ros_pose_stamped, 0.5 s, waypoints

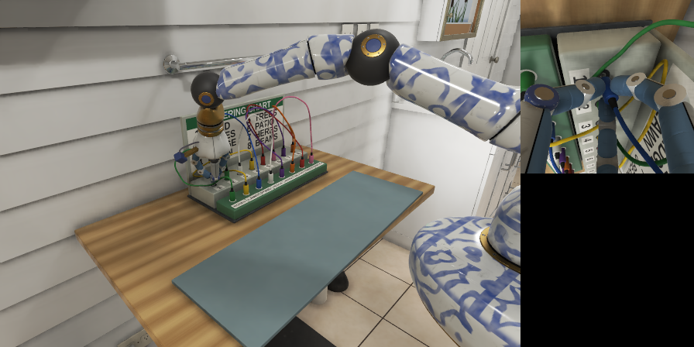R 665 303 85, 33 -12 -94, 90 -27 35, 9, tips 0 -11 145, 11 6 145, -13 7 146. Base. Camera -53 631 446, 76 -50 -42, -56 -83 -1
pose: {position: {x: 0.6647, y: 0.3034, z: 0.0855}, orientation: {x: 0.792, y: 0.584, z: 0.098, w: 0.149}}
gripper: {position: 0.0093}
thumb: {thumb_x: 0.0000, thumb_y: -0.0109, thumb_z: 0.1449}
index: {index_x: 0.0112, index_y: 0.0056, index_z: 0.1450}
middle: {middle_x: -0.0125, middle_y: 0.0073, middle_z: 0.1460}
base: {forward: 0.0000, left: 0.0000, turn_left: 0.000}

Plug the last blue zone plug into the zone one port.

pose: {position: {x: 0.6648, y: 0.3035, z: 0.0756}, orientation: {x: 0.792, y: 0.584, z: 0.097, w: 0.148}}
gripper: {position: 0.0097}
thumb: {thumb_x: -0.0010, thumb_y: 0.0069, thumb_z: 0.1342}
index: {index_x: -0.0171, index_y: -0.0073, index_z: 0.1227}
middle: {middle_x: 0.0166, middle_y: -0.0067, middle_z: 0.1246}
